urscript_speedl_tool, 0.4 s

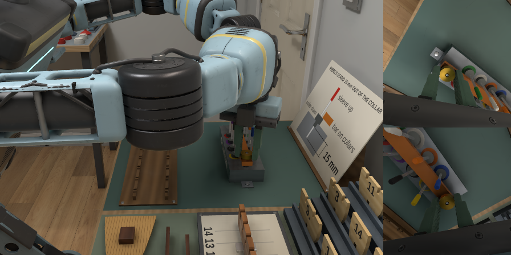R 114 399 695, -1 100 0, 93 1 -36, 25. L 106 400 870, -1 100 0, 45 0 -89, 25. Base. Camera 1303, 0 44 90, 100 0 0

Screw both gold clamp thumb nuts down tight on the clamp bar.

speedl(in_tool([0.000, 0.000, -0.001, 0.00, 0.00, 2.16]), a=5) # right
rq_move(255) # right
speedl(in_tool([-0.001, 0.000, 0.001, 0.00, -0.01, 2.07]), a=5) # left
rq_move(254) # left
set_base([0.000, 0.000, 0.000])
